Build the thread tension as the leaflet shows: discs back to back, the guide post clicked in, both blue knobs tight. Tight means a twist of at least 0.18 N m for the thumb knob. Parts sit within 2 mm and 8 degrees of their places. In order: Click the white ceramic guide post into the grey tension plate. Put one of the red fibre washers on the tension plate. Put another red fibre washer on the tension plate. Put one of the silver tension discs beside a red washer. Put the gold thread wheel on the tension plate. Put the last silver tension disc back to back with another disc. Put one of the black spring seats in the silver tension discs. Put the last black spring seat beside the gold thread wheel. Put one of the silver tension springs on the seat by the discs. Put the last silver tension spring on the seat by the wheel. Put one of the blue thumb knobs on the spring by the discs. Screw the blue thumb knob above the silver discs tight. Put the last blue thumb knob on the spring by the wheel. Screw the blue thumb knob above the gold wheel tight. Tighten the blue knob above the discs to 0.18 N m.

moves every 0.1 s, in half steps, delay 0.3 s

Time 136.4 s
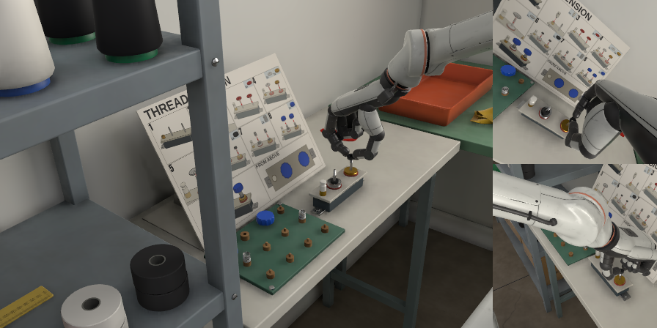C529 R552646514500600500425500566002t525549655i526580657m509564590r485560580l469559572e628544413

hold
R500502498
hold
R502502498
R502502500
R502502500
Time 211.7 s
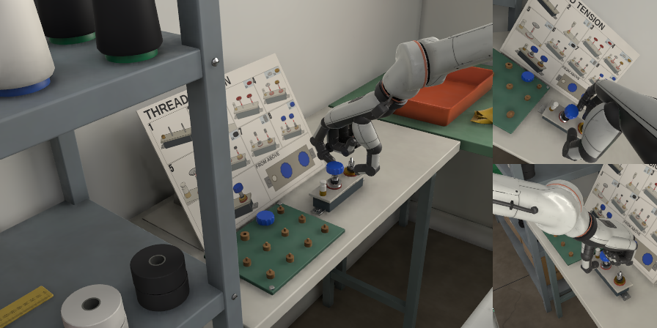C529 R547647502500600500425500566027t523533655i523601657m509562605r486557594l470555585e633545407

R488498471i499503500
R480500475t504502500i500502500
R471498484t504503499
R475500488t503504499
R508500472t501506498
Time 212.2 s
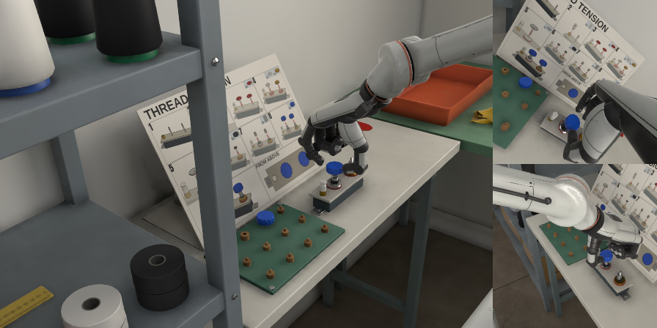C529 R540648502500600500424500566029t521530655i523600656m509562605r486557594l470555585e629544412

R543500457
R539498479t499501500
R519498511t499499501
R516502529t499498501
R524500528i499496499
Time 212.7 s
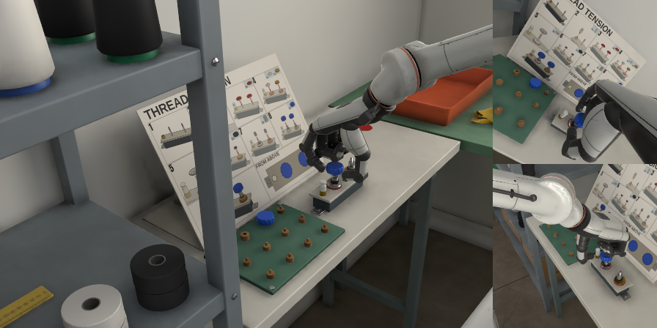C529 R541648495500600501425500566026t525535654i524602657m509562605r486557594l470555585e634545407

R531500518i499495499
R527500514
R494500528i500493499
R457500543
R462502522i500499500
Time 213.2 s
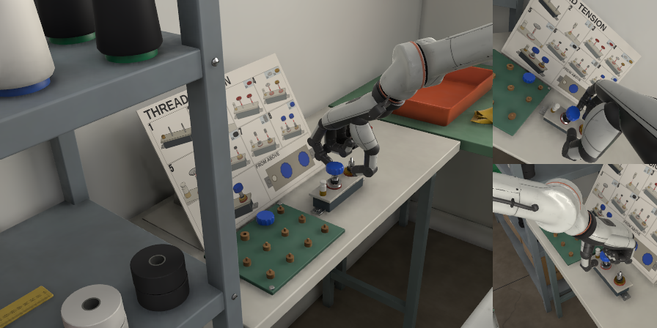C529 R546647501500600500425500566028t524533655i523604657m509562605r486557594l470555585e633545407

R483500489i500502500
R488498471
R480498473t503503499i500502500
R471500482
R475500488t503505499
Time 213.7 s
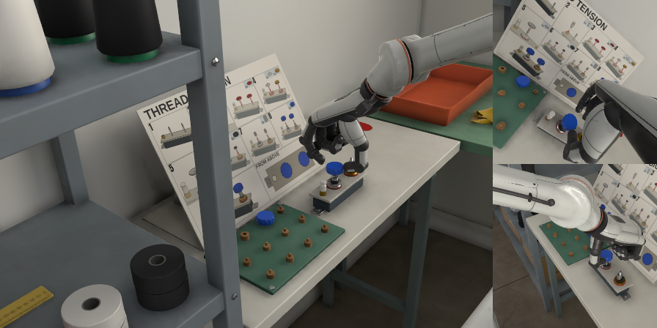C529 R541648504501600500424501566028t521531655i524599656m509562605r486557594l470555585e629544413

R508498472
R545498459t500505499
R541500479t499501500
R519500513t499499500
R516502529t499498500i500496499
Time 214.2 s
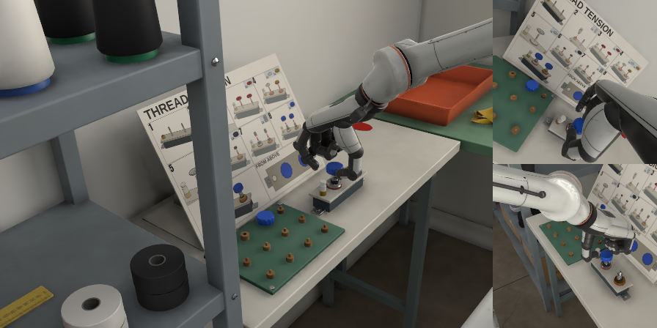C529 R537648498501600500425500566026t525533655i524600656m509562605r486557594l470555585e631544410

R522500526i499495499
R529500516
R527502512i500494498
R494502530i501493498
R457500543
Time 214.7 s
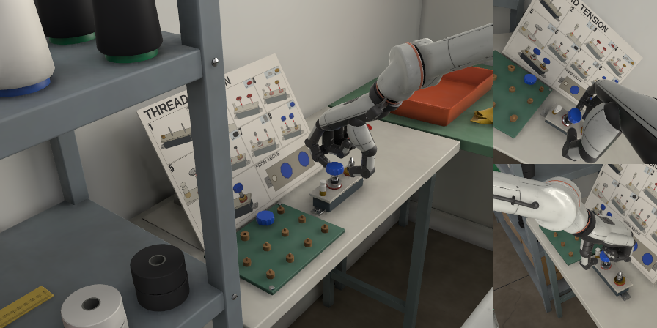C529 R544647500500600500424500565028t524533654i523604657m509562605r486557594l470555585e633545407

R461500521i500499500
R485500487i500502501
R488498471
R480500473t504503500i500502501
R471498482
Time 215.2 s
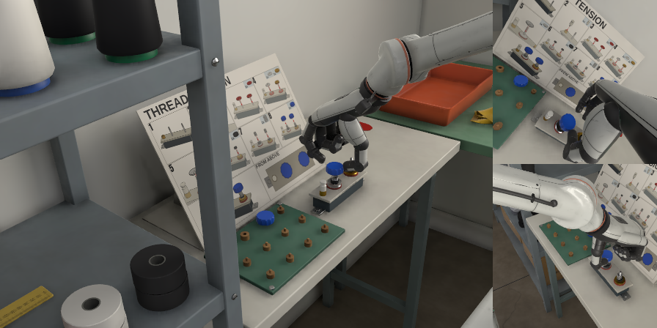C529 R541648506501600499424501565028t521531655i524598655m509562605r486557594l470555585e628544413

R474500492
R504500500t501505499
R538500504t500506499
R536498504500500502500
hold
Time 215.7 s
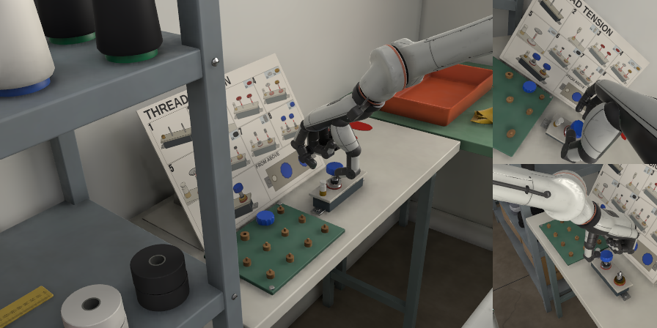C529 R536648500501600500425500566029t525530655i524600657m509562605r486557594l470555585e629544412

Rt499499500
R502500500t499498500
R502500500
R502500496
R506500472500498500500
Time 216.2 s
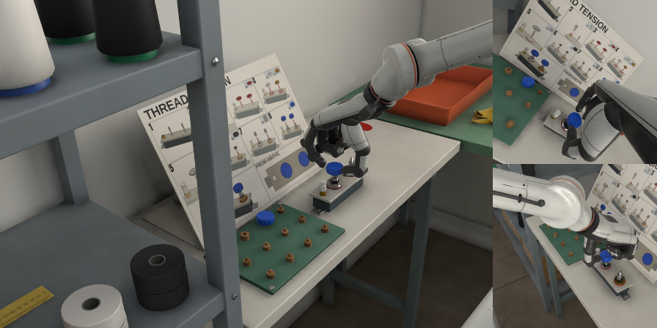C529 R541648501500600500425500566025t524535654i524600657m509562605r486557594l470555585e631544410

R509500454500496500500
R508498476500494500500
R507500511500494500500
R514502527498494500500i500494498
R522500528498496500500i500494498
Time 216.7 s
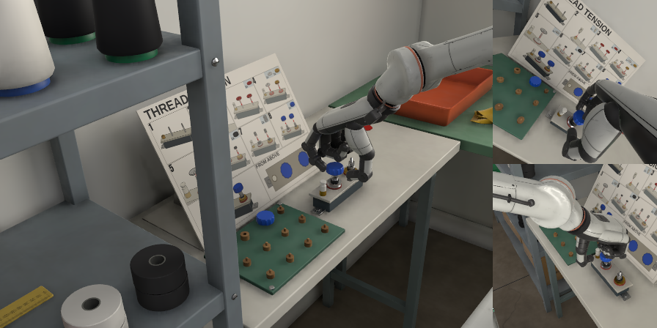C529 R542648495500600501423499564029t524533654i523605658m509562605r486557594l470555585e634545406

R529500520500496500500i500493498
R527500516500496500500
R490500527500494500500i501492497
R453500539500494500500i501492497
R459500519500494500500i500498499
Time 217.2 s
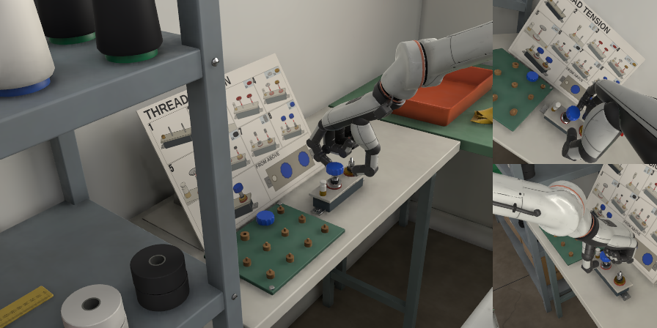C529 R546648501500600500420500560028t524533654i523604657m509562605r486557594l470555585e632544408

R483500487i499503501
R490496471502496502500t501502500i499504502
R484498471502494502500
R475500478500494500500t503503500
R475500482500496500500t503504499
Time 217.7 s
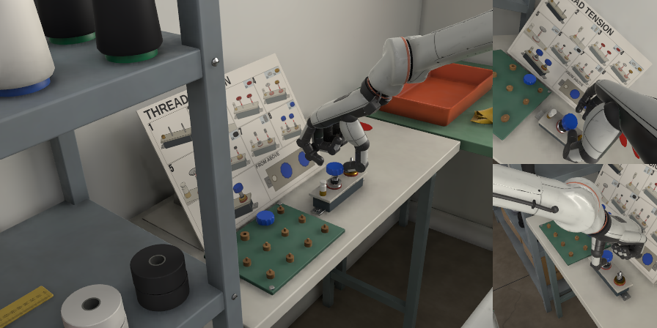C529 R540648504500600500417501556028t521531655i524598655m509562605r486557594l470555585e627544414

R514500475500496500500t502505499
R552500467500494500500
R545498487500494502500t499501500
R515498515498496500500t499499500
R510500533498496498500
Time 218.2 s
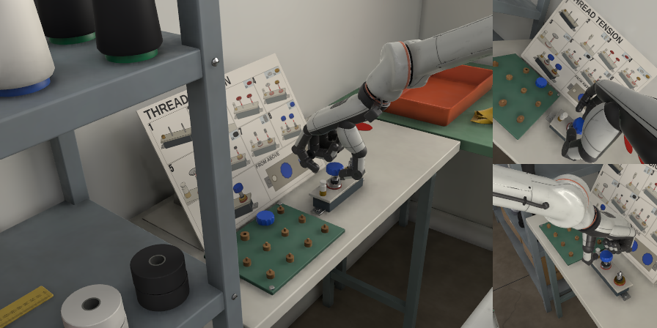C529 R540648497501600500414500551026t525534655i523600656m509562605r486557594l470555585e630544411

R518500533498494500500t499499500i500495499
R526500524500494500500
R525500520500496500500i501494498
R486500525500496500500i501493498
R446500531500494500500
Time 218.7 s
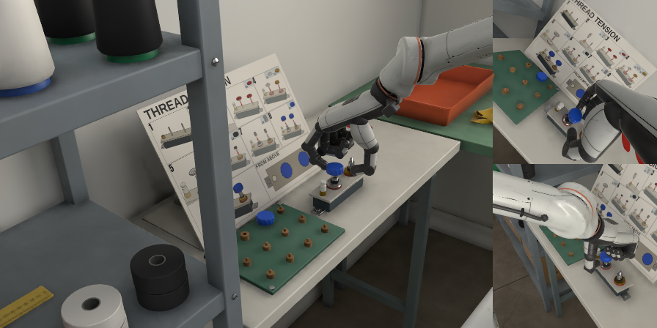C529 R545648501500600500411500546028t523533655i523604657m509562605r486557594l470555585e630544410

R455500511500494500500i500499500
R489500483500496500500i499502501
R496498468502496502500t502502500
R488498467502496502500
R480500473500496502500t504503499i500501500
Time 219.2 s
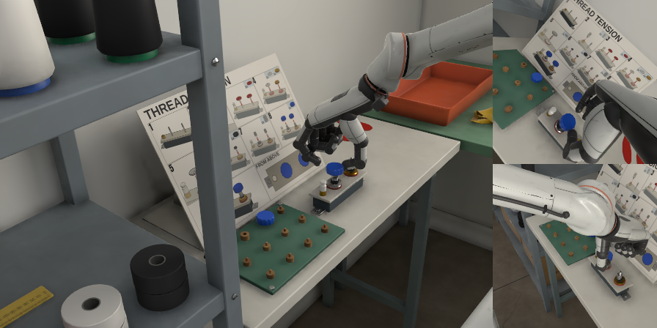C529 R539648506501600500409501542027t521531655i524598656m509562605r486557594l470555585e625544418

R479500479498494500500t503504499
R518500477500494500500t502505499
R558500476500496500500t501505499
R549498493500496502500t500502500
R513498519498494500500t499499500
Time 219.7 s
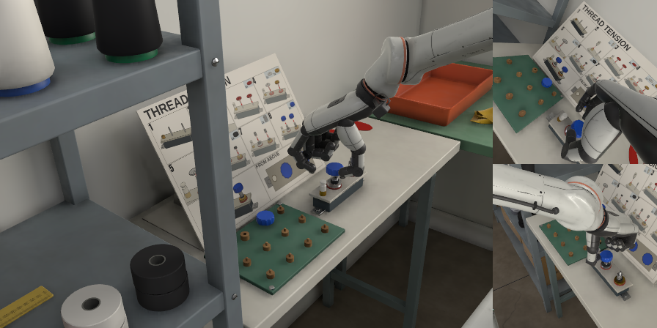C529 R537648498500600500407500537028t524531655i523600656m509562605r486557594l470555585e627544415

R504500532498494498500t498498500
R512500535500496498500i500495498
R522500530500496500500
R521500523498494500500i500494498
R480500523500494500500i500493498
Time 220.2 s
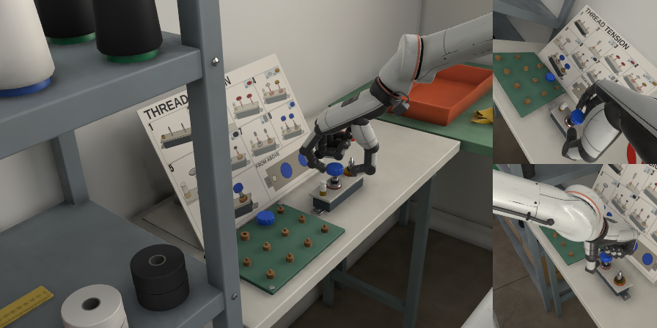C529 R544648500500600500405500532028t524533654i523604657m509562605r486557594l470555585e628544413

R443500520500496500500i500493498
R456500503500496500500i500499500
R489498479502494502500i499502501
R500496468502494502500
R494500466500496502500t503502500i500502501
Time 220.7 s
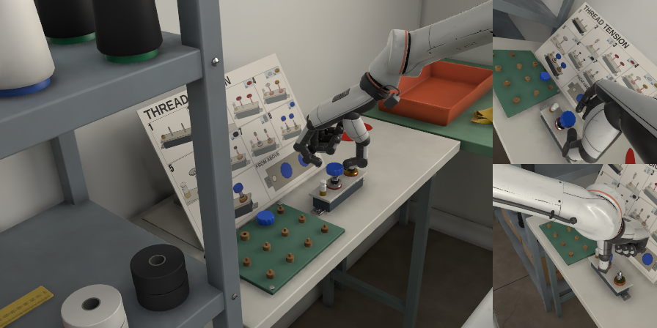C529 R539648506501600499404501527026t523532655i524597655m509562605r486557594l470555585e623544421

R484500469500496500500
R484500473500496500500t503504499
R521500479500494500500t502505499
R559498486500494500500t501505499
R546498501498494500500t500501500
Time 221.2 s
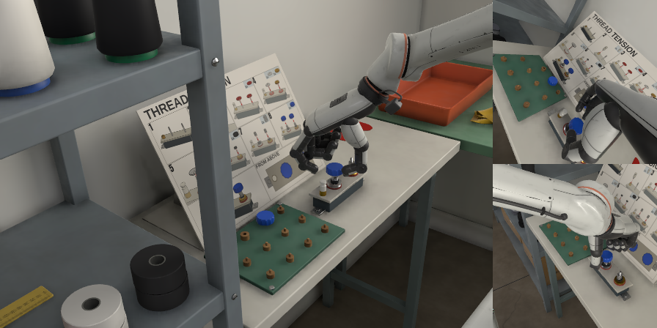C529 R537648499500600500402500522030t524530655i524600656m509562605r486557594l470555585e625544418

R511500519498494500500t499499500
R500502534498496498500
R508500537500496498500i499496499
R518500533500496500500t499499500
R516500527500496500500i499494498
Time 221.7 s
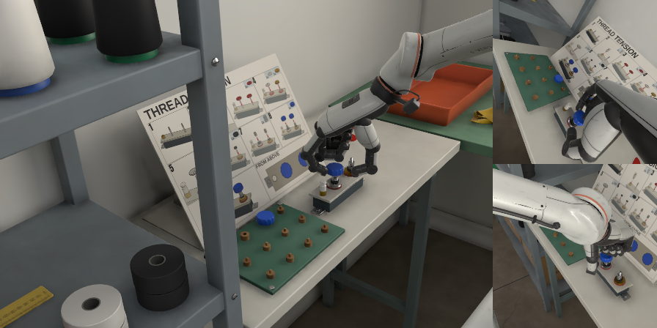C529 R544648497499600500401499517027t525534654i524603657m509562605r486557594l470555585e626544415

R479500521500494500500i501493498
R441500510500494500500
R456500495500494500500i500499500
R493500480i500502501
R506498468500496502500
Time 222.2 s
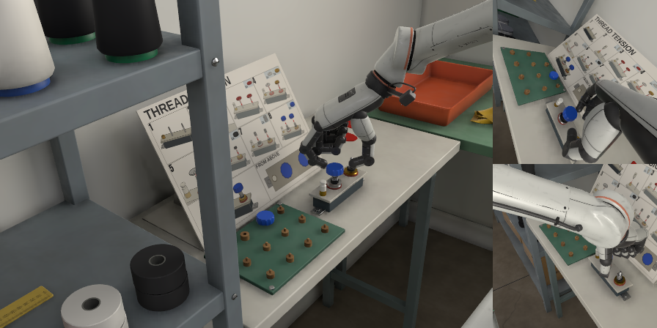C529 R541648506500600500401500511026t523533654i524598655m509562605r486557594l470555585e622544423

R500498464500494502500t503502500
R488498467500494500500t504503500
R486500473500496500500
R504498498500496500500t504505499
R527498522500496500500t503507498
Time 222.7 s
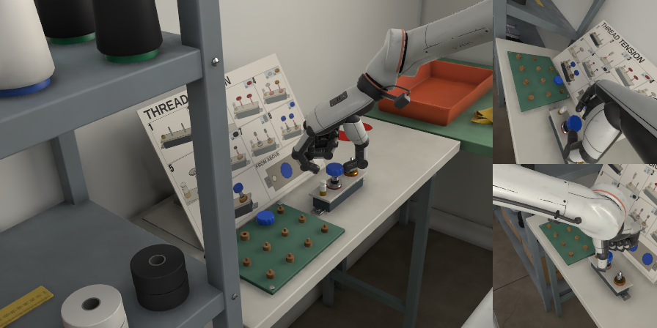C529 R539648501500600500400500506029t520530655i524600656m509562605r486557594l470555585e622544423

R524498524
R509500511t499502499
Rt498499500
Rt498498500
R502498498t499503500i500497500
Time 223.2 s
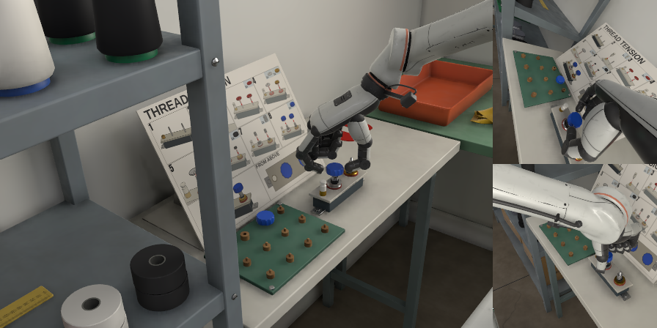C529 R541648501499600500400499502024t526535654i524600656m509562605r486557594l470555585e622544423

Rt500506500i500495500
Ri500495500
Ri501495500
Rt500497500i501495500
Rt500503499i501495498m500500499r500500499l500501498
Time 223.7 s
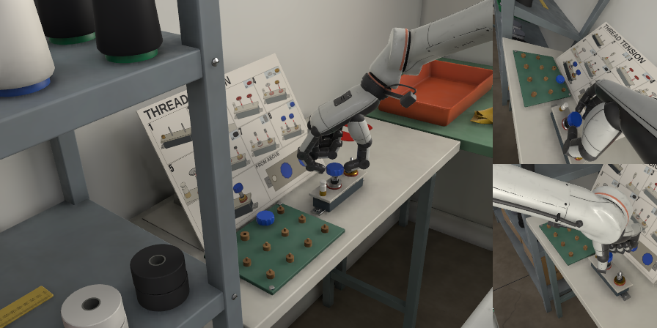C529 R541648501500600500400500502021t524537654i524597656m509562605r486557594l470555585e622544423

Rt501510496i502489495m500500495r500500496l501500496
Rt502516494i503485492l501501496
Rm500500495r500500496l501501496
Rt502516495i503483493m500500496r500500496l501501496
Ri502484494m500500496r500500496
Rm500500496r500501496l500501497
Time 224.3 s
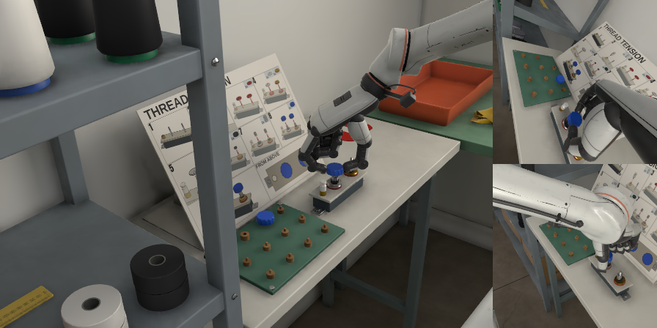C529 R541649501500600500400500503016t524540653i525593655m509562600r486557590l470556581e622544423

Rm500500496r500501496l500501497
Rm500500496r499501496l500501497
Rm500500496r499501496l500501497
R502498500500508500500
R502498500500524500500m500501497r500502498l500501498
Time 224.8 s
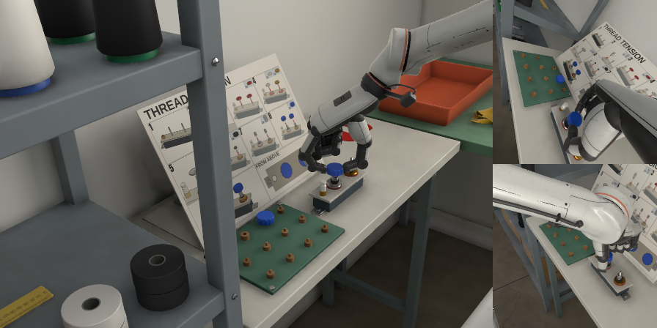C529 R541648501500600500400500503016t524540654i524592656m509562594r486558584l470558575e622544423

R502498500500534500500
R502498500502536500500
R504498500502538500500m500501500r499502499
R502498500502540502500
R502498500502540500500
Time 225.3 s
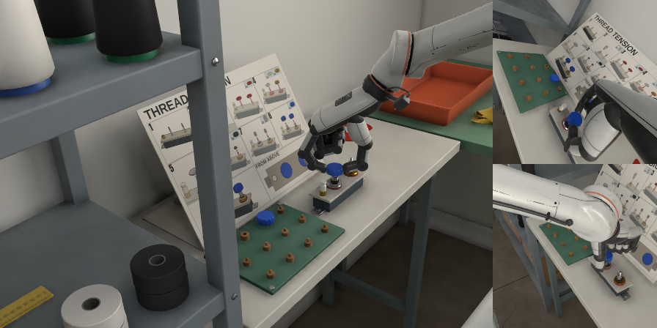C529 R541648501500600499402501521016t523540654i524592656m509563589r486560580l469559572e624544420

R502498500502538500500
R502498500502536500500
R502498498500538500500
R502498500500538500500
R502498500502536500500
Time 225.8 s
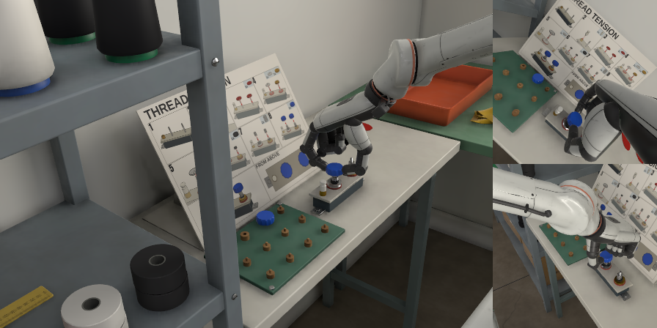C529 R541649501500600500416500554016t522540654i524592656m509564589r485561579l469559572e629544412

R502498498502536500500
R502498498500536500500
R502498498500538500500
R502498500500538500500
R502498500500540500500
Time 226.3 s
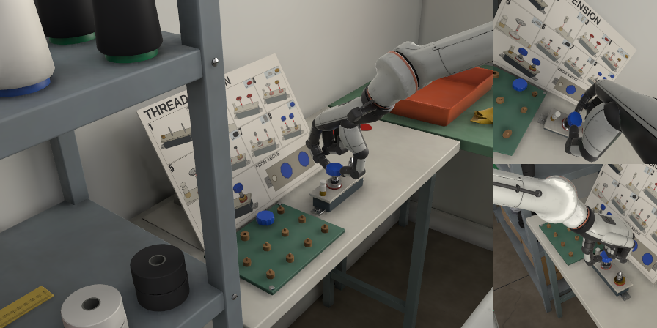C529 R542649501500600500436500577016t521540654i525592656m509564589r485561579l469559572e632544409

R502496500500540498500
R500498498500540498500t507516494
R500498498500540498500
R500498498500538500500
R500498498500528500500
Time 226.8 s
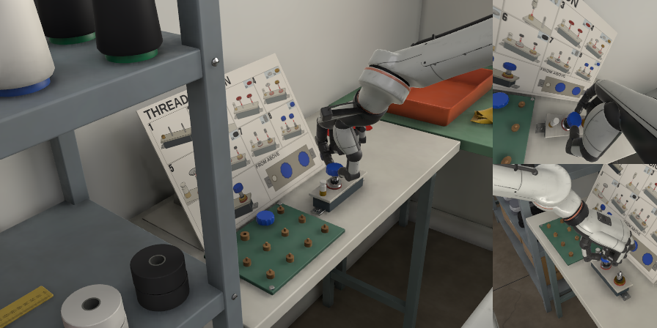C529 R542648501500600500469500595016t519540654i525591656m509564589r485561579l469559572e632544411

R498498498498520498500
R498498500498516498500
R496498500500516498500t509516493i502486494
R494498498500514498500
R494498498498514500500
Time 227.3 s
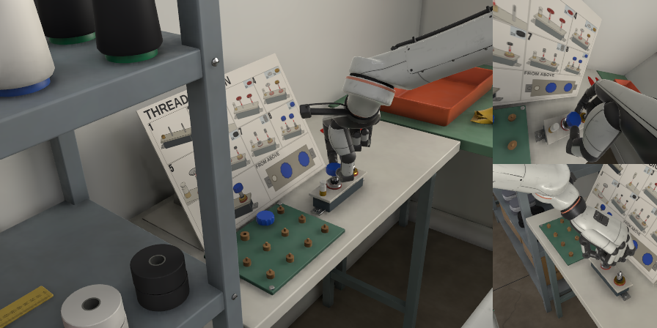C529 R543648501499600500494500600016t519540654i525591656m509564589r485561579l469559572e629544414

R494498500498516500500
R494498500500514498500
R492498499500514498500t511517493i502487495
R492498499498516500500
R494498500498516500500
